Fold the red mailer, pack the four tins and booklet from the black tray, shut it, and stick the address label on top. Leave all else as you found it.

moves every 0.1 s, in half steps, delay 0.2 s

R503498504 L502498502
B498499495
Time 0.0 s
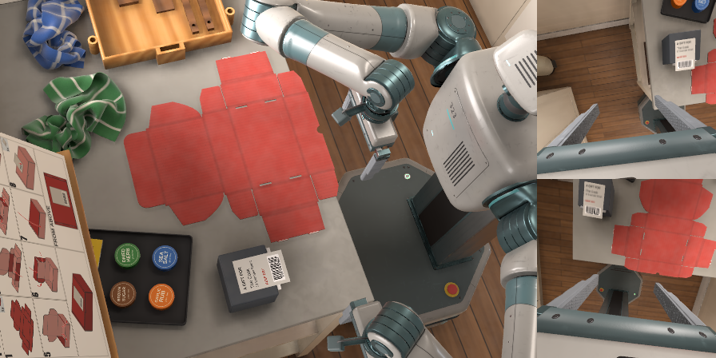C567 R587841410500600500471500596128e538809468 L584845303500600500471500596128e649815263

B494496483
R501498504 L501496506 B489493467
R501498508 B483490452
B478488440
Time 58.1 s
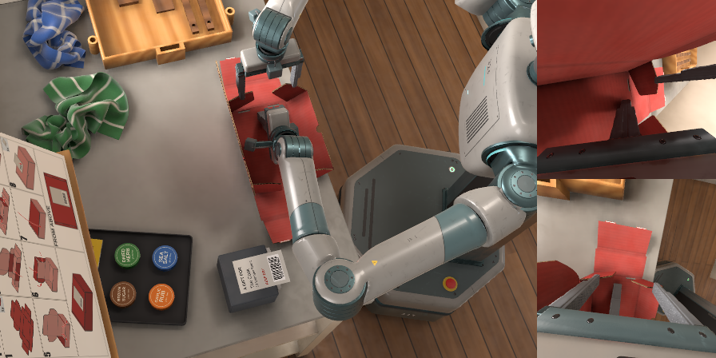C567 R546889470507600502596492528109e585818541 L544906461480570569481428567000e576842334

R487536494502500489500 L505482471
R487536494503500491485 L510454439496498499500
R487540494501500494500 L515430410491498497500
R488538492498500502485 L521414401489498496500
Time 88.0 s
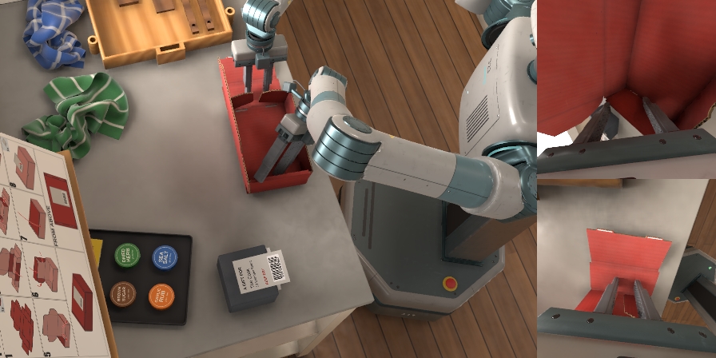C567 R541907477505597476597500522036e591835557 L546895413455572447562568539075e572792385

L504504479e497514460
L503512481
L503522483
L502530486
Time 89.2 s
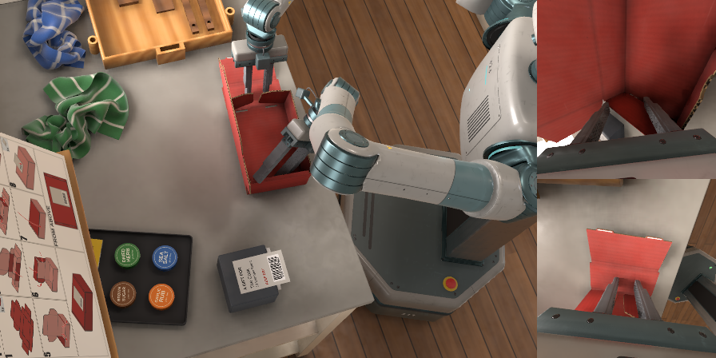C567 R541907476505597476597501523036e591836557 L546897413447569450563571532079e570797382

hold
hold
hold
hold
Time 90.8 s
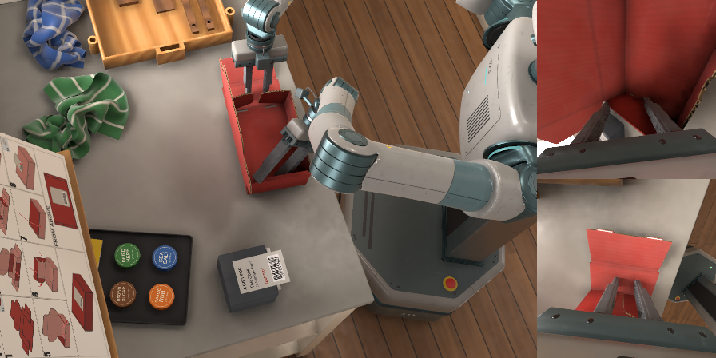C567 R541907476505597476597500523036e591836557 L546897413447569450563571531078e570797383

hold
hold
hold
hold
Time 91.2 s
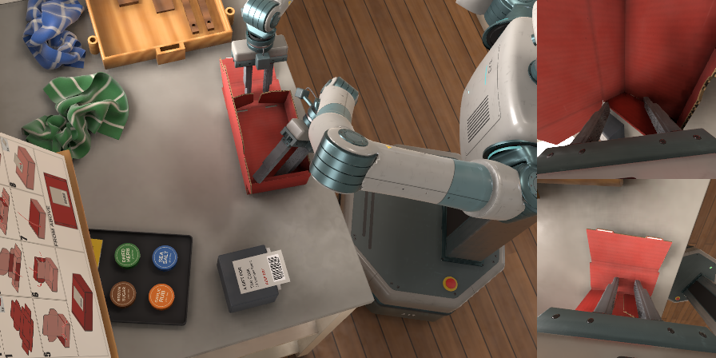C567 R541907476505597476597500523036e591836557 L546897413447569450563571531078e570797382

hold
hold
hold
hold
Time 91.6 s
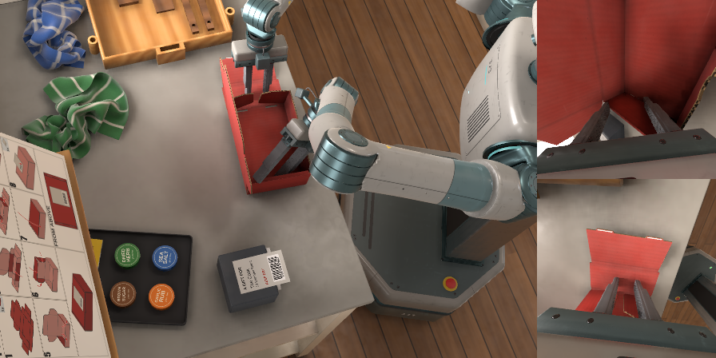C567 R541907476505597476597500523036e591836557 L546897413447569450563571531078e570797382

hold
hold
R501490508 L503516493506488489500
R500452512502498500495e505464507 L502500498507478491500
R501424518503490504500 L504488497507472493500
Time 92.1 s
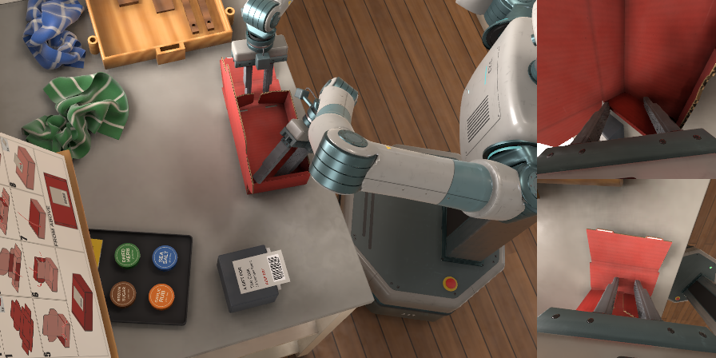C567 R541906477506597476597500523036e591836557 L546897413449570450563570533077e570797382

R501406520502480510494 L506478497512474498500
R505422528503462520500 L508472490532476511500
R504446534504446526500 L512472488552470521500
R503464540505432532500 L514486485569458523500
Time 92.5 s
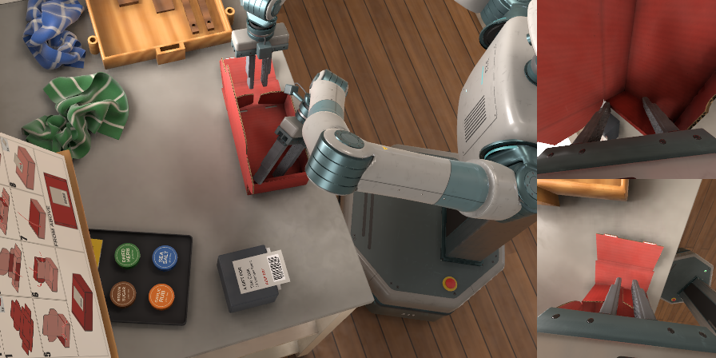C567 R540895480503597477595504532025e593828560 L546895413457574448559567545074e570795380

R499476543506426534500 L516504487573442514493
R496484545503422532500 L514516489572432504500
R496490547501420528496 L515520493570426496491e523544376
R495500552498418525500 L516522497567422486500e525548386
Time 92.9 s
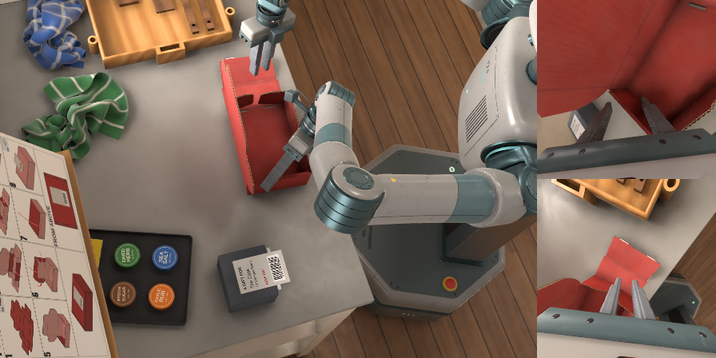C567 R540890487494598480573518565025e598826567 L549894411461586467535547581067e573796358

R491508554497414519495 L516524501561422477490e525552396
R488516559494412513500 L517526505554424462500e521558411
R485526564493408509500 L514526510549430453485
R485534566493408505500 L510520508534452462500
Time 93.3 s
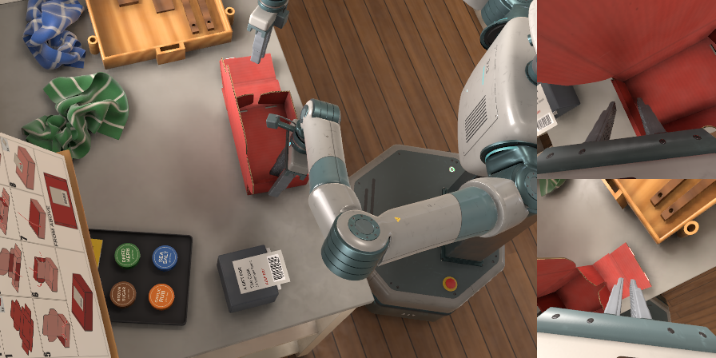C567 R539890495493597475533526591016e603829573 L551898411481597487498513599049e577804341

R484544562492412503485 L505510507520474476466
R490566546494434501500e492540489
R497584529496458501500
R500572514
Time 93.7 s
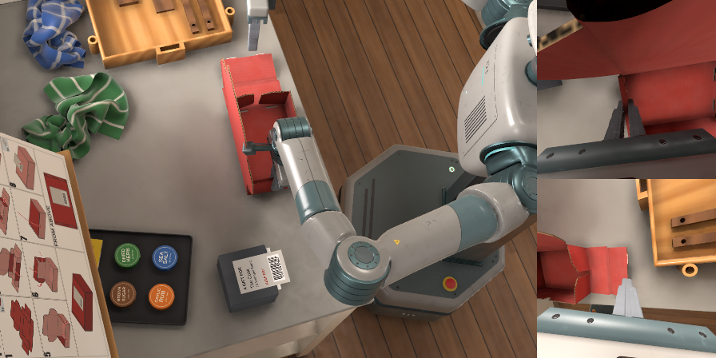C567 R536897505505595470487530594000e603836574 L552900412500600500478500597009e579810335

R501544506500492502500
hold
hold
hold
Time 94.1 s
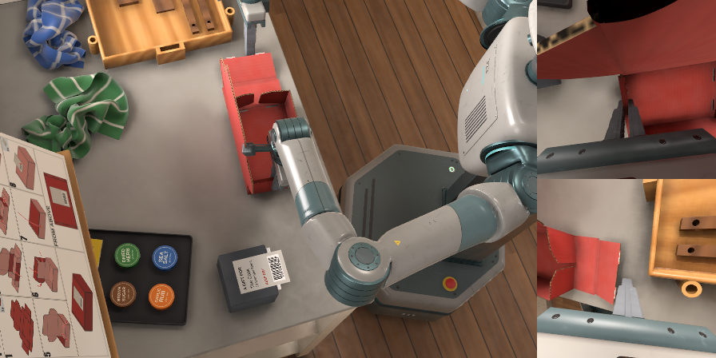C567 R536906507507595470479531593000e603840574 L552900412500600500477500597009e579810334

hold
hold
R502498498
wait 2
R504500485491500497500
R506498475485498496500
R504492465479498496500
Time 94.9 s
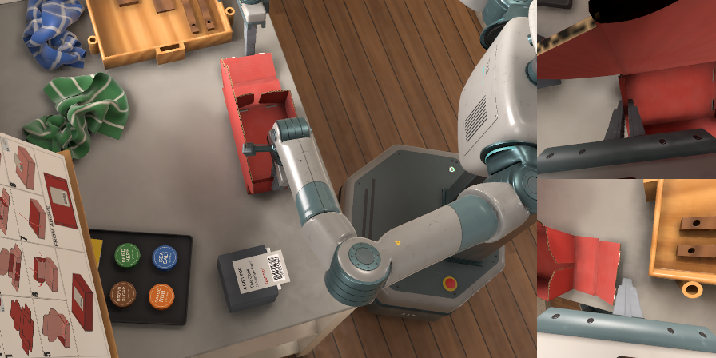C567 R536906506507595469479532592000e603840574 L552900412500600500477500597009e579810334

R498484464479498496500
R493474459483500497500
R491464451491500497500
R494452440506500501500
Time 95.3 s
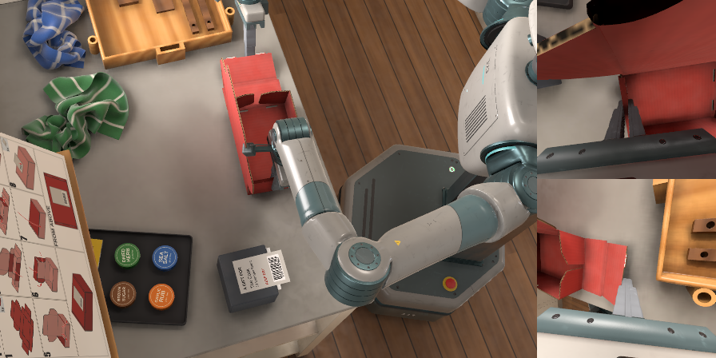C567 R536904502510591459479542588000e602843573 L552900412499600499477500597009e579809335

R495440436521500504500
R501428435530500509500
R507426434534500510514
R511436435528500507513
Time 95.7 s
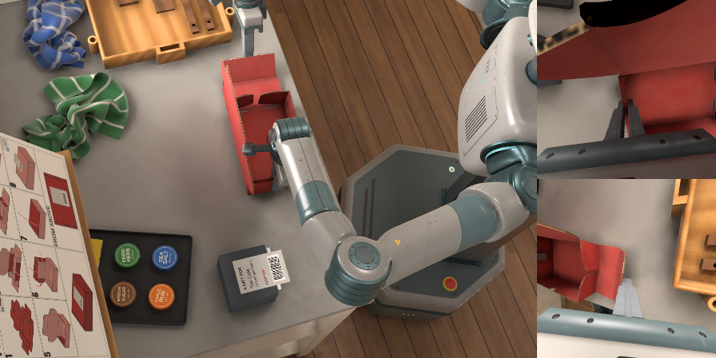C567 R534896492508594466479535591000e597837566 L552900412499600500477500597009e579809335

R513450435519500505526
R510470454e477470459
Re488484478
hold
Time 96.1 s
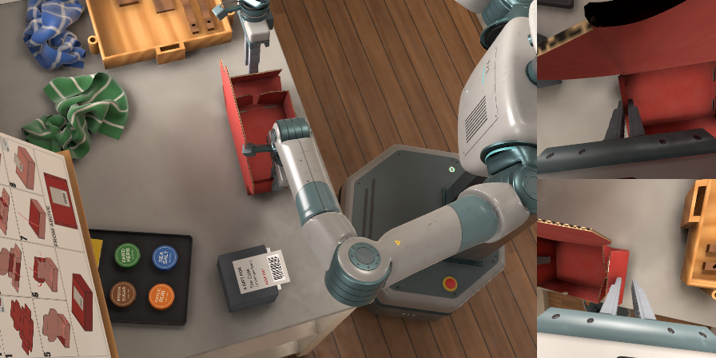C567 R536887482505597478477523595026e592828558 L552900412499600500476500597009e579809335

hold
hold
hold
R499508496481500495500
R499514494462500490505
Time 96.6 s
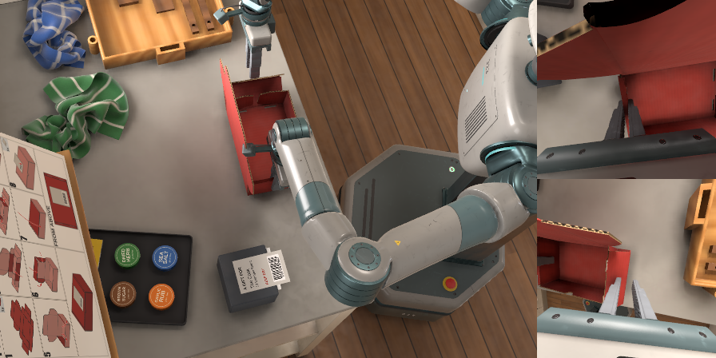C567 R536887481505597478477522595026e591827557 L552900412499600500476500597009e579810335

R499520496445500487500
R499522494439500486506
R504526487434500485500
R506530477434500485508
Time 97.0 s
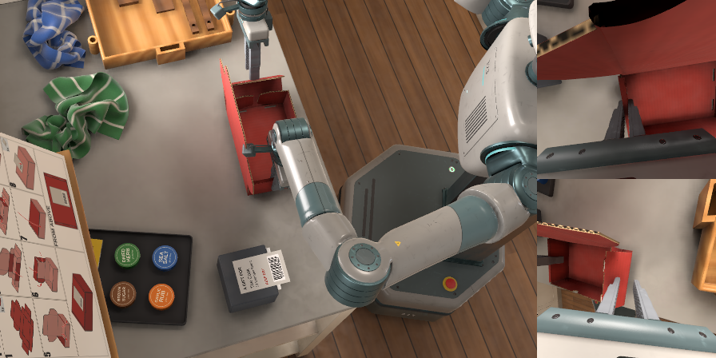C567 R536889480512589456479546586037e595836563 L552900412499600500476500597009e579810334

R507528470443502488500
R510524464460502491504
R510512454
R512506443500500500500e488504480
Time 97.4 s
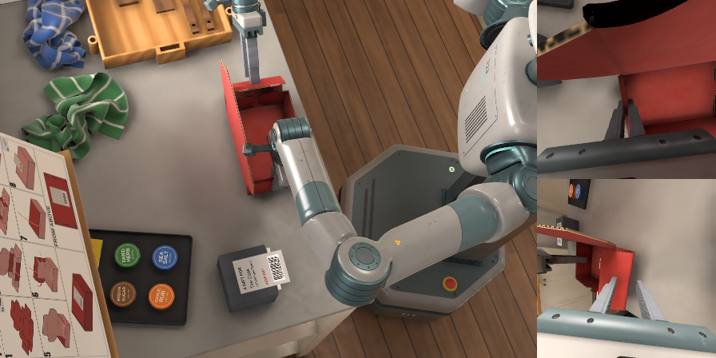C567 R537892477517571432483570569049e599852566 L552900412499600500476500597009e579810334

R512500439525500506500e470458467
R510500443547500512495
R509500456560500516500
R505502471564500517496
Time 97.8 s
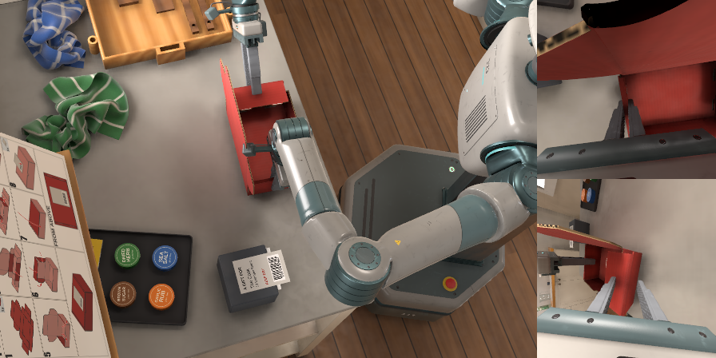C567 R539893469517572432483570569049e595848562 L552900412499600500476500597009e579810335

R501504484566500517500
R500502488562500516497
R499500494545500513500
R499498496526500508500
